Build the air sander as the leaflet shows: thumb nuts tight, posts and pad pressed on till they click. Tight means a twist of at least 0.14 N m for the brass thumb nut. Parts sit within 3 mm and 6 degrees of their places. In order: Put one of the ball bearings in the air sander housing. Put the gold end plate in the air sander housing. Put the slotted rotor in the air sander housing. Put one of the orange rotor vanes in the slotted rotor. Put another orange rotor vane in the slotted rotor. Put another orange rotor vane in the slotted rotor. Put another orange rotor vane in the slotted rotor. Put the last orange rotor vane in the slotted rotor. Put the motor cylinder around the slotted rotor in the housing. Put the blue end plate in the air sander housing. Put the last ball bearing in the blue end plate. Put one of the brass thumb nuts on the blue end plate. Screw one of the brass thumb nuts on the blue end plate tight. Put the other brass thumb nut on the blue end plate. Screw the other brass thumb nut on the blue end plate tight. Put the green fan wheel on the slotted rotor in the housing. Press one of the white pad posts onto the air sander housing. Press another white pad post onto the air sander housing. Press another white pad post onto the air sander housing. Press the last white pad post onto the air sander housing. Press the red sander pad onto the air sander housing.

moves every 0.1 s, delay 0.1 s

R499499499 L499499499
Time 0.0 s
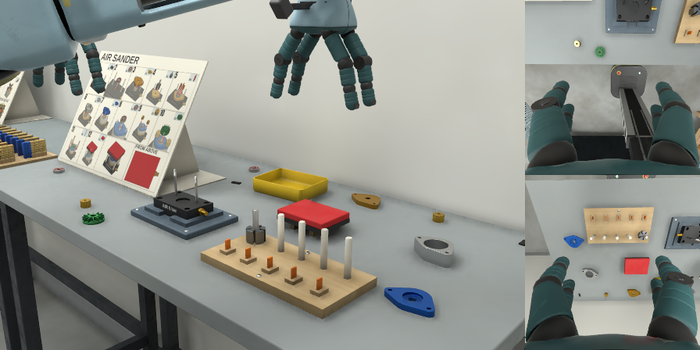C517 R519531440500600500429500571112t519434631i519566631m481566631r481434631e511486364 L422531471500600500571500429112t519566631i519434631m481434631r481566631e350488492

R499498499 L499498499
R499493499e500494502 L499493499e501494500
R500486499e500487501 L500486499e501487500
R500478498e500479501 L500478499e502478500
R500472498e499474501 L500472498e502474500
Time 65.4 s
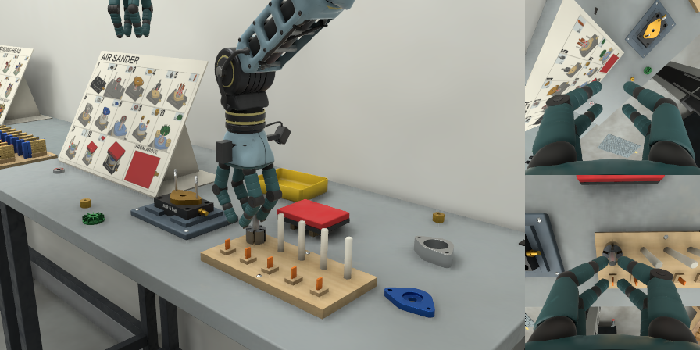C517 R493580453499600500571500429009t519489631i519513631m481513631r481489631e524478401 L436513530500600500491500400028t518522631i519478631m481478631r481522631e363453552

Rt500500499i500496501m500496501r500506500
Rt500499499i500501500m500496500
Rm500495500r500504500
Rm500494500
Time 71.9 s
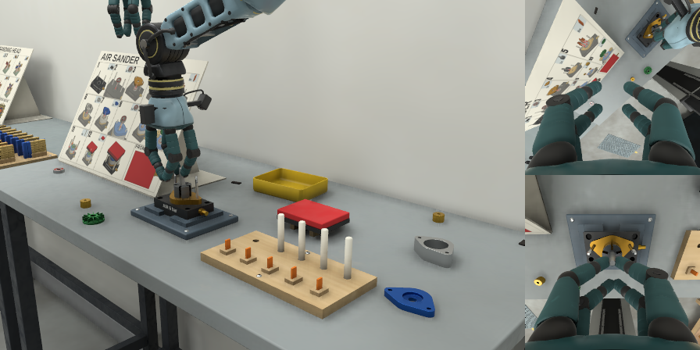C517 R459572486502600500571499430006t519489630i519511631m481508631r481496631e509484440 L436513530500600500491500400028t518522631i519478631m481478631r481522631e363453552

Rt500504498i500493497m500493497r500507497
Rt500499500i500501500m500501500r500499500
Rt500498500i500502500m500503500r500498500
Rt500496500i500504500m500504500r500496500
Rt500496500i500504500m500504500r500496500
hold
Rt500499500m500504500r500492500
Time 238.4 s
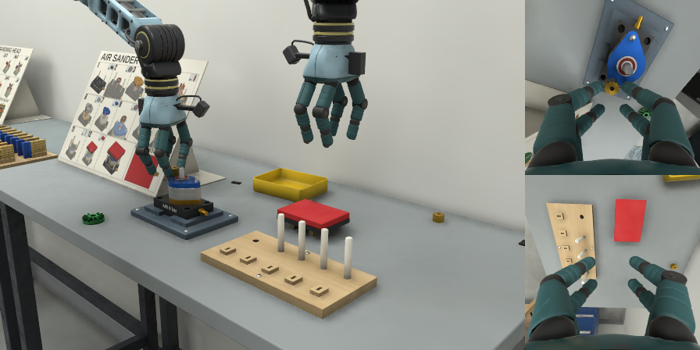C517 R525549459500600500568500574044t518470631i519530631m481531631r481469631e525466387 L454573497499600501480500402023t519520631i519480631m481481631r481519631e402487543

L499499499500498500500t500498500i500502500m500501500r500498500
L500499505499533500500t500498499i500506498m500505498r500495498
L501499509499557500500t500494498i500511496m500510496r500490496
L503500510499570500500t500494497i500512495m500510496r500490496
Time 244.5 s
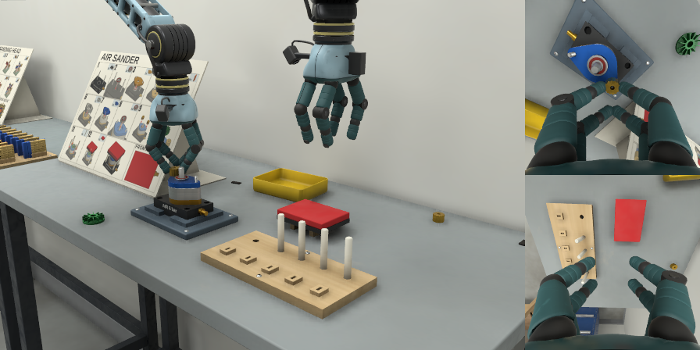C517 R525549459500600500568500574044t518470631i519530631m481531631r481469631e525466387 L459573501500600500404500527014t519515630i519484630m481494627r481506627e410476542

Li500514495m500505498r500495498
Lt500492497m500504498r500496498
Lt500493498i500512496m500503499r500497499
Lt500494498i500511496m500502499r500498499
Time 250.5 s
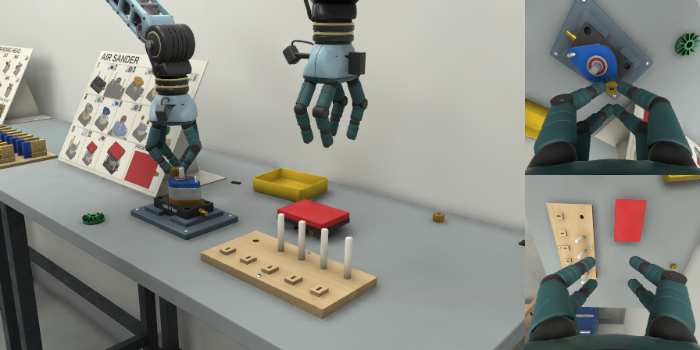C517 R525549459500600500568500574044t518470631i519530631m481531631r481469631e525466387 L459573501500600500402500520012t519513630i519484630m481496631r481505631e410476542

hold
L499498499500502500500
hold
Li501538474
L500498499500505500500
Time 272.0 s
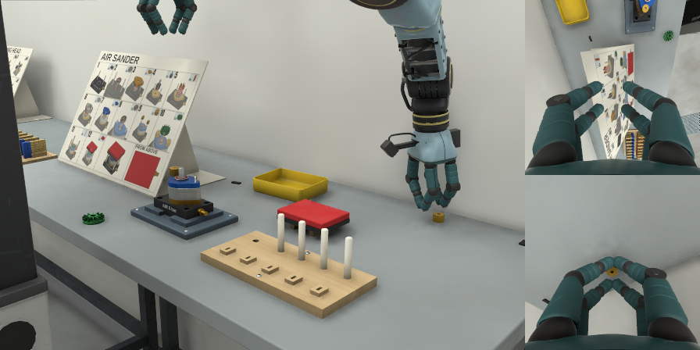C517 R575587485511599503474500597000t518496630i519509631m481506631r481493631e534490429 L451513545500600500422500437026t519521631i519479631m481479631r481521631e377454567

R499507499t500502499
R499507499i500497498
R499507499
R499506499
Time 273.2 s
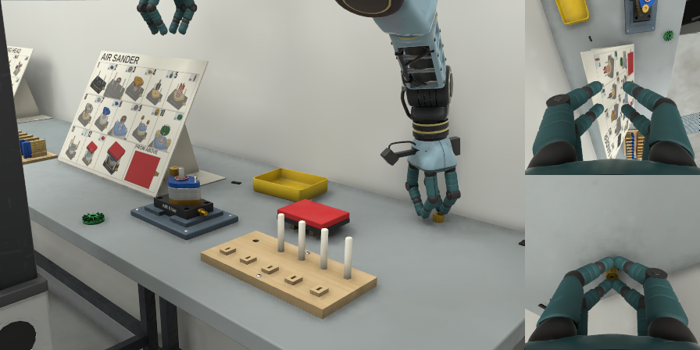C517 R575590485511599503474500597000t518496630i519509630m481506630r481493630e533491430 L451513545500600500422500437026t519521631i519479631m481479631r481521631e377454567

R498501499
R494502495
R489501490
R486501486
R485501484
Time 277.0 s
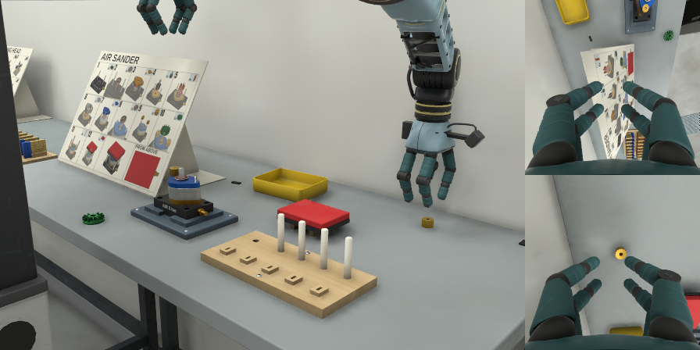C517 R571583485500600501429500430032t518475631i519524631m481525631r481476631e535488429 L451513545500600500422500437026t519521631i519479631m481479631r481521631e377454567

R499500499500500500500
hold
hold
hold
hold
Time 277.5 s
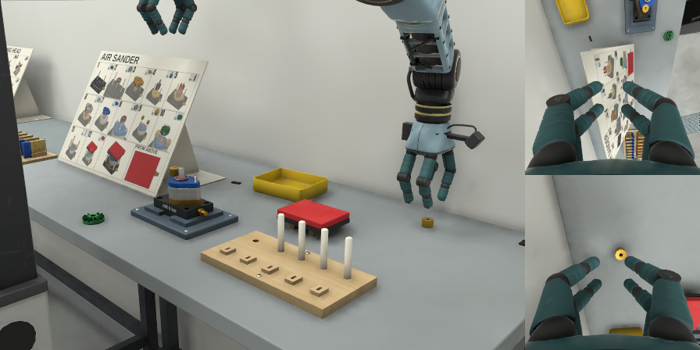C517 R571583485500600500429500429032t518475631i519524631m481525631r481476631e535488429 L451513545500600500422500437026t519521631i519479631m481479631r481521631e377454567

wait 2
R495505496
R492511493
R490518492
R492521493
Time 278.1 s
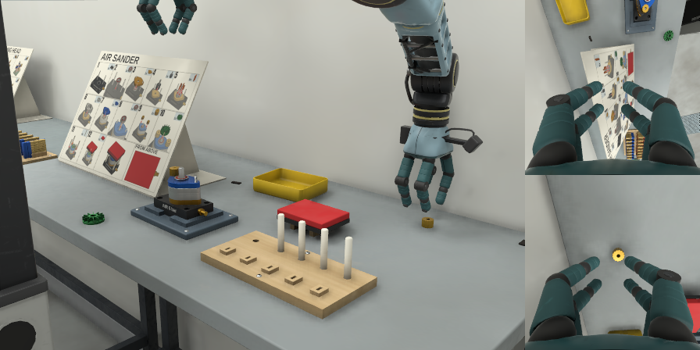C517 R570586483500600501429500430032t518475631i519524631m481525631r481476631e534489429 L451513545500600500422500437026t519521631i519479631m481479631r481521631e377454567

R494520496
R496516498
hold
hold
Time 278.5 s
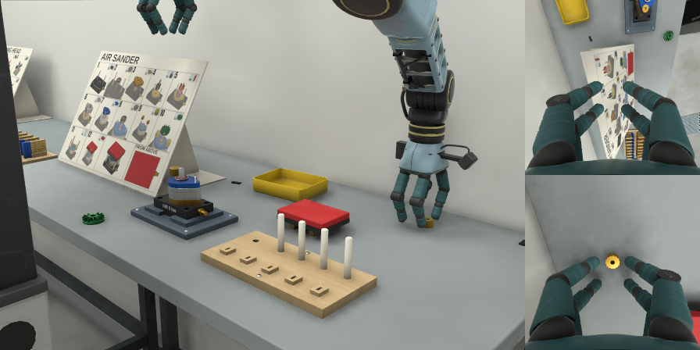C517 R568592482500600500429500430032t518475631i519524631m481525631r481476631e532493430 L451513545500600500422500437026t519521631i519479631m481479631r481521631e377454567

hold
Rt500505500i500495500m500495500r500505500
hold
Rt500505500i500495500m500495500r500505500
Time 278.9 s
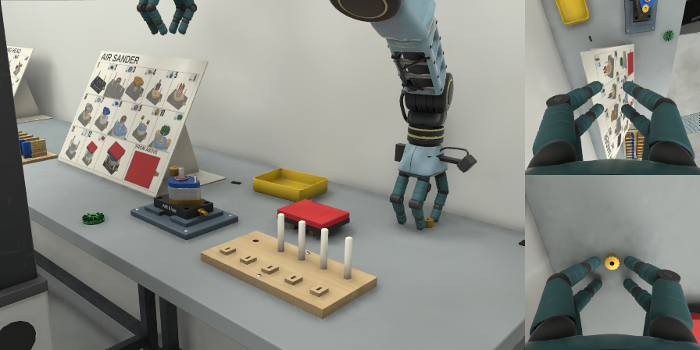C517 R568592482500600500429500429026t518479631i519521631m481522631r481479631e532493430 L451513545500600500422500437026t519521631i519479631m481479631r481521631e377454567

Rt500505500i500495500m500495500r500505500
Rt500505500i500495500m500495500r500505500
Rt500505500i500495500m500495500r500505500
Rt500501500i500499500m500495500r500505500
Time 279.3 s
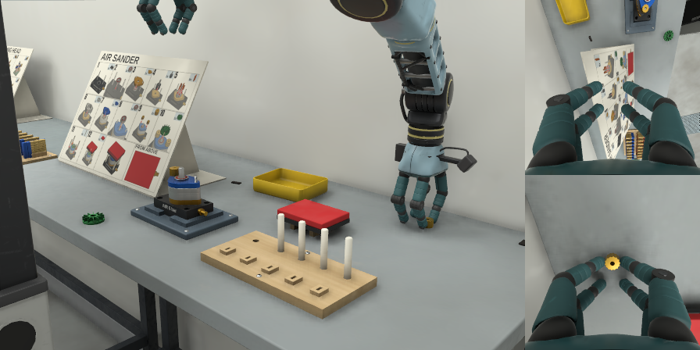C517 R568592482500600500429500429017t518483632i519517631m481516631r481484631e532493430 L451513545500600500422500437026t519521631i519479631m481479631r481521631e377454567

Ri500501500m500495500r500505500
Rm500495500r500505500
Rm500495500r500505500
Ri500499500m500495500r500505500
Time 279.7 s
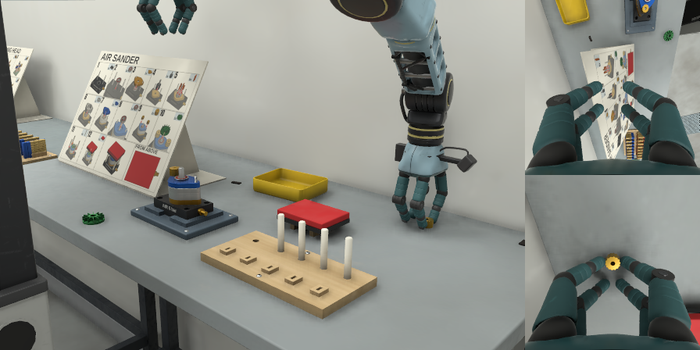C517 R568592482500600500429500429019t518483632i519518631m481511631r481490631e532493430 L451513545500600500422500437026t519521631i519479631m481479631r481521631e377454567

Rm500495500r500505500
Rm500495500r500505500
Rt500505499i500493498m500495498r500505498
Rt500509496i500487495m500490494r500510494
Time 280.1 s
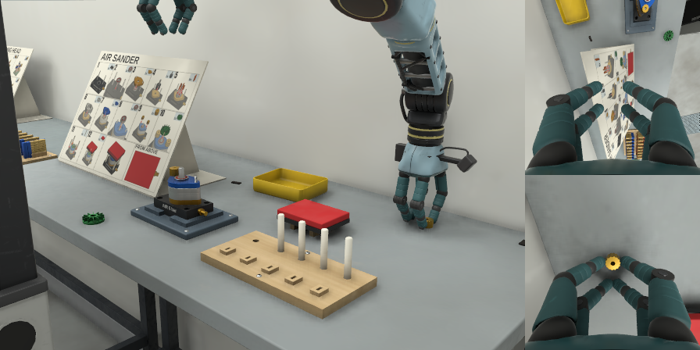C517 R568592482500600500429500429018t518484631i519517632m481507632r481493632e532493430 L451513545500600500422500437026t519521631i519479631m481479631r481521631e377454567

Rt500512495i500482493m500485491r500515491
Ri500483493m500486492
hold
Ri500483493
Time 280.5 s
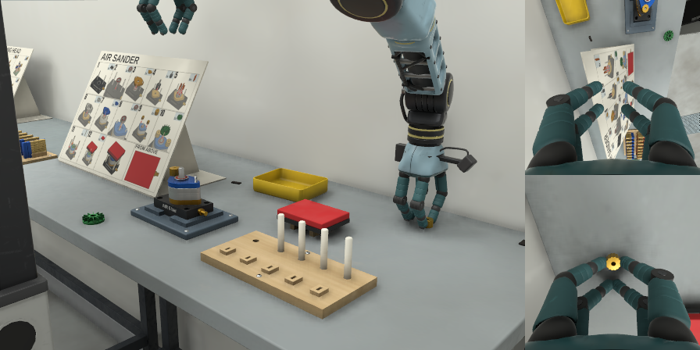C517 R568592482500600500429500429014t518486630i519516631m481506630r481495630e532493430 L451513545500600500422500437026t519521631i519479631m481479631r481521631e377454567

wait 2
R499492499499498500500
R498484499499494500500
R494476500500488500500e511482491
R488473501500482500500e511479486
R482474502500477500500
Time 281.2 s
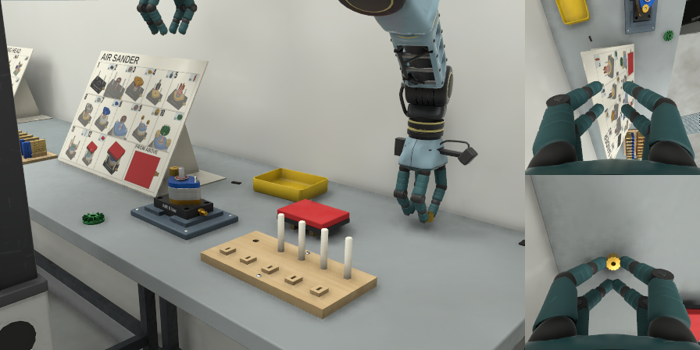C517 R568587483500600500435500424014t518486630i519516631m481506630r481495630e535488427 L451513545500600500422500437026t519521631i519479631m481479631r481521631e377454567

R478478502500475500500
R476483503500474501500
R475487503500475501500
R476489503500475501500
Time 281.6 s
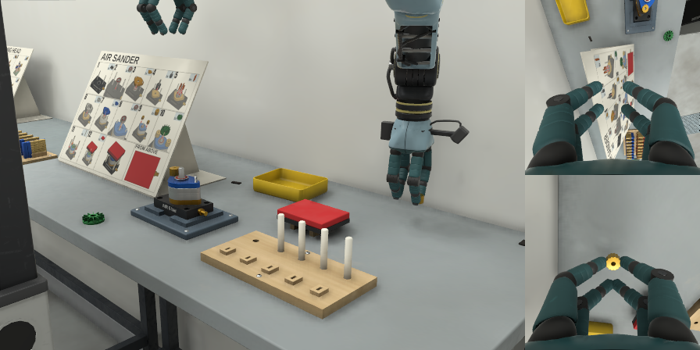C517 R561581484500600500458500409014t518486630i519516631m481506630r481495630e537483423 L451513545500600500422500437026t519521631i519479631m481479631r481521631e377454567

R477491503500475500500
R477492503500474500500
R477493503499474500500
R478494503499475501500
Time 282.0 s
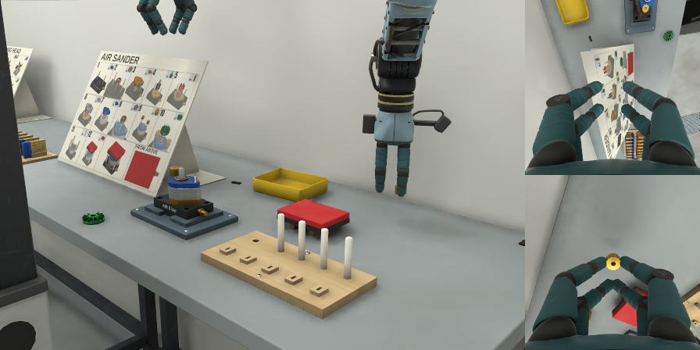C517 R554578485500600500486500401014t518486630i519516631m481506630r481495630e538482421 L451513545500600500422500437026t519521631i519479631m481479631r481521631e377454567

R478495503500475501500
R479496503500475501500
R479497502500475500500
R480497502500475500500
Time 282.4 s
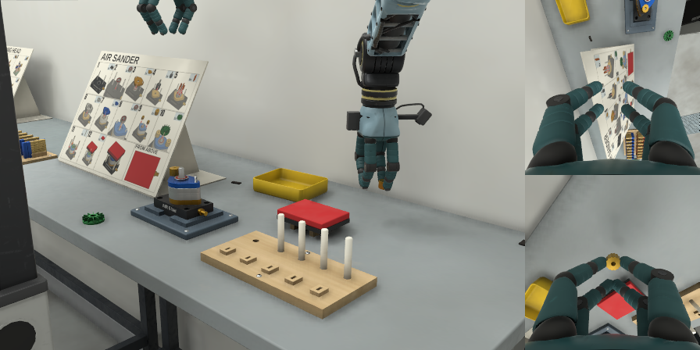C517 R547576486500600500514500401014t518486630i519516631m481506630r481495630e538481421 L451513545500600500422500437026t519521631i519479631m481479631r481521631e377454567

R480497502500475500500
R480497502500474500500
R481496502500474500500
R481496502500475501500
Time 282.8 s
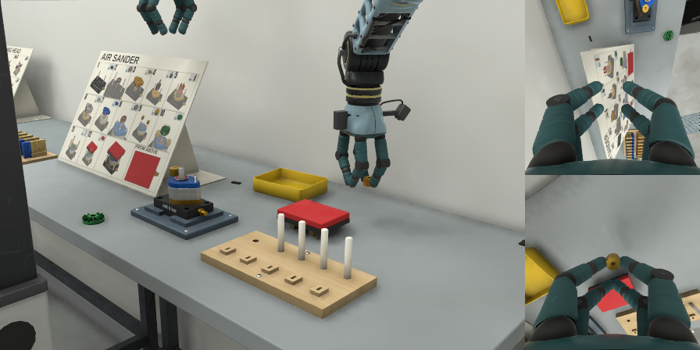C517 R541576487500600500542499409014t518486630i519516631m481506630r481495630e538480422 L451513545500600500422500437026t519521631i519479631m481479631r481521631e377454567

R481496502500475501500
R481497502500475501500e501495506
R482497502500475500500
R482496502500475500500
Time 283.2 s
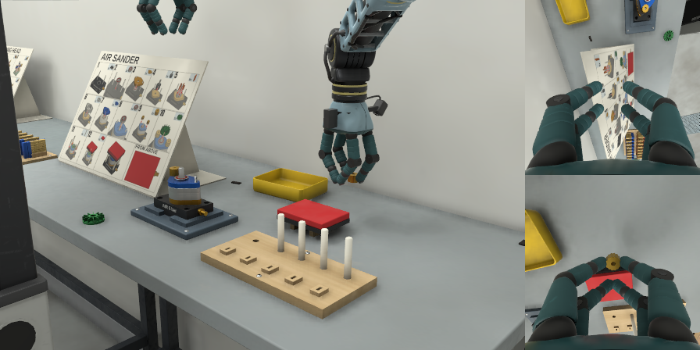C517 R535575488500600500566500425014t518486630i519516631m481506630r481495630e539479423 L451513545500600500422500437026t519521631i519479631m481479631r481521631e377454567

R482496501500475500500t500509497i500482492
R482496501500474500500
R482496501500474500500
R482495501500475500500
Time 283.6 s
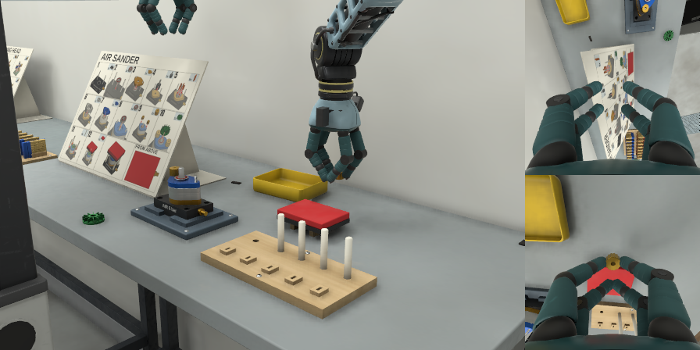C517 R529573488500600500585500447014t518485631i519516631m481506630r481495630e539478424 L451513545500600500422500437026t519521631i519479631m481479631r481521631e377454567

R482495501500475500500
R483495501500475501500
R483495501500475501500
R483495500500475501500
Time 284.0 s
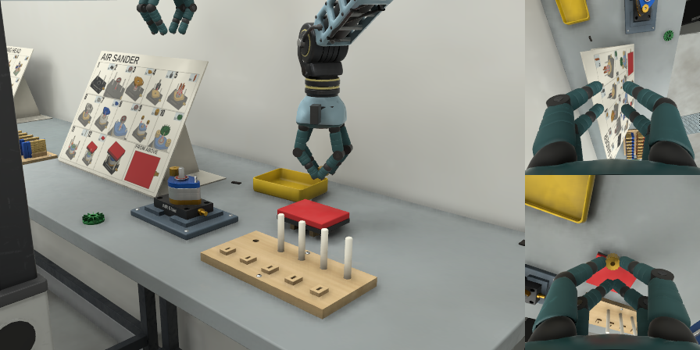C517 R523572489500600500596500473014t518485631i519516631m481506630r481495630e539477425 L451513545500600500422500437026t519521631i519479631m481479631r481521631e377454567

R483495500500476500500
R488497500500483500500
R493498500
hold
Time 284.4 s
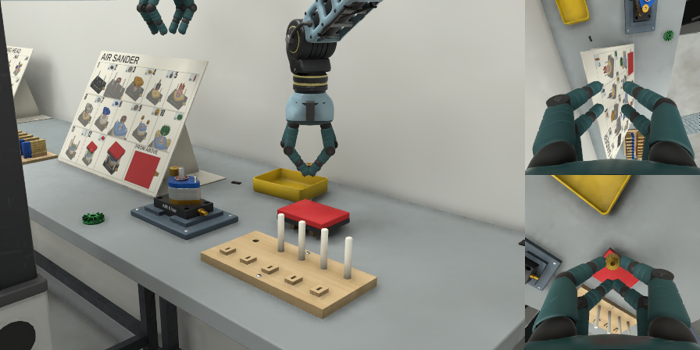C517 R519571489500600500600500497014t518485631i519516631m481506630r481495630e539477427 L451513545500600500422500437026t519521631i519479631m481479631r481521631e377454567

R499499499500499500500
hold
hold
R494498499500492500500
R489496500500484500500
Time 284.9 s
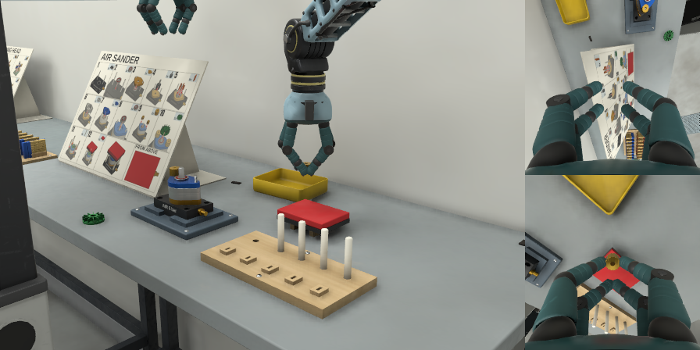C517 R518571489500600500600500499014t518485631i519516631m481506630r481495630e539477427 L451513545500600500422500437026t519521631i519479631m481479631r481521631e377454567

R484495500500477500500
R483494500500475500500
R482494500500475500500
R483494500500475500500
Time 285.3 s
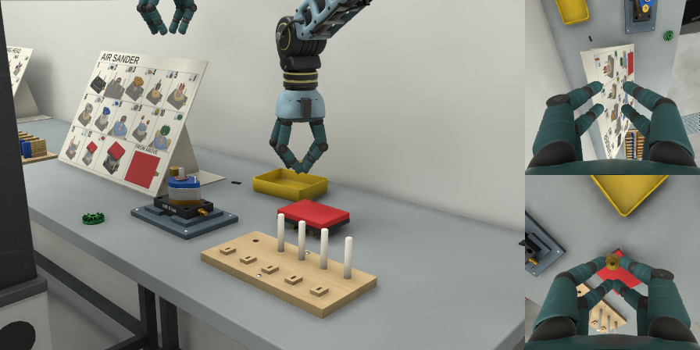C517 R514569490500600500597500523014t518485631i519516631m481506630r481495630e539476429 L451513545500600500422500437026t519521631i519479631m481479631r481521631e377454567

R483494500500475500500e499493511
R483493499500474500500e499493510
R483493499500475500500
R482493499500475500500
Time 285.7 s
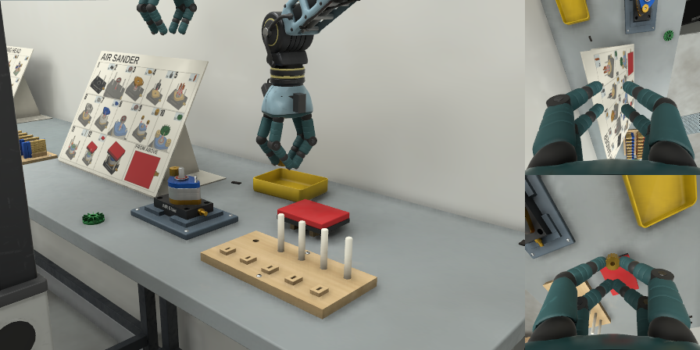C517 R508567490500600500587500550014t518485631i519516631m481506630r481495630e538474431 L451513545500600500422500437026t519521631i519479631m481479631r481521631e378454567

R483493499500475501500
R482492499500474501500
R483492499500474500500
R482492499500475500500
